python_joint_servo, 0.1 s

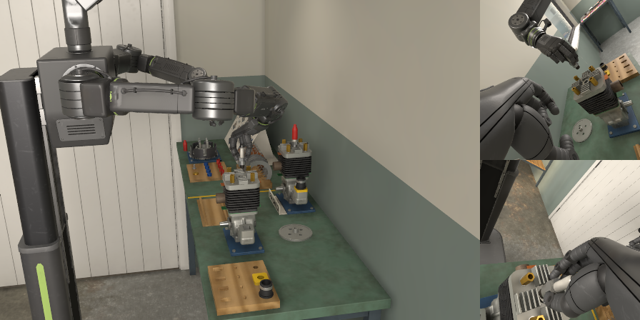R joints 90 23 -103 78 131 -73 -87, 481 -27 287, -1 -1 -100, -67 75 0, 15, tips 14 25 104, 20 53 105, 5 53 105, -9 36 47, -18 35 43. L joints 79 80 -94 114 129 -37 -61, 447 228 313, 12 -29 -95, -35 88 -31, 18, tips 14 -18 90, 14 -60 91, 5 -36 62, -8 -34 55, -18 -32 50. Torso joints 856. Base. Camera 230 -1392 776, 17 93 -34, 98 -18 -2
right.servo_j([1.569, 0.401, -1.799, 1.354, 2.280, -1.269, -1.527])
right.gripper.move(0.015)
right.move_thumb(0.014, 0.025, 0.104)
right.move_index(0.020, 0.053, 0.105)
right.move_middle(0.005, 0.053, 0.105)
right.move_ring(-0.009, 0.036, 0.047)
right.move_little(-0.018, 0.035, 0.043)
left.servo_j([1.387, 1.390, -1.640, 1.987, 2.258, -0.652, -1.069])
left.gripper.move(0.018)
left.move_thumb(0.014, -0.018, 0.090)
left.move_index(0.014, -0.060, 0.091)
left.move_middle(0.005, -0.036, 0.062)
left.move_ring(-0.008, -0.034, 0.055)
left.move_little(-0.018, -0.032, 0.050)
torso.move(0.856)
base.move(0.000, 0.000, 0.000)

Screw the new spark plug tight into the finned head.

right.servo_j([1.526, 0.271, -1.813, 1.225, 2.282, -1.305, -1.625])
right.gripper.move(0.001)
right.move_thumb(0.014, 0.037, 0.100)
right.move_index(0.019, 0.047, 0.103)
right.move_middle(0.005, 0.046, 0.102)
right.move_little(-0.018, 0.034, 0.043)
left.servo_j([1.387, 1.389, -1.641, 1.989, 2.256, -0.650, -1.066])
left.move_middle(0.005, -0.037, 0.062)
left.move_little(-0.017, -0.033, 0.050)
